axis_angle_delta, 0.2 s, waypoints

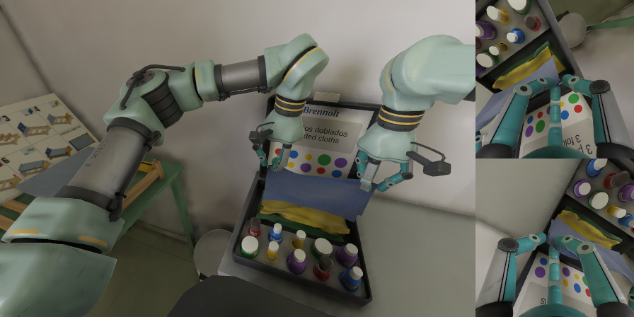R 494 -146 186, 3 -9 -100, 0 100 -9, 12, tips 0 -24 147, 8 4 147, -8 3 147. L 493 72 185, 3 9 -100, 0 100 9, 11, tips 0 22 146, 8 -4 146, -8 -3 147. Base. Head 20 36. Camera 109 32 479, 76 28 -59, 34 -94 0

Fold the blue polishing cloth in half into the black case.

right position: 0.0 -0.2 0.0; rotation: 0.96 -0.22 0.16 0.1; gripper: 0.8; thumb: 0.0 0.0 0.0; index: -0.3 0.0 -0.1; middle: 0.3 0.0 -0.1
left position: 0.0 -0.2 0.0; rotation: 0.99 -0.10 0.04 0.1; gripper: 0.7; thumb: 0.0 0.0 0.0; index: -0.3 0.0 -0.1; middle: 0.3 0.0 -0.1
base: 0.0 0.0 0.0
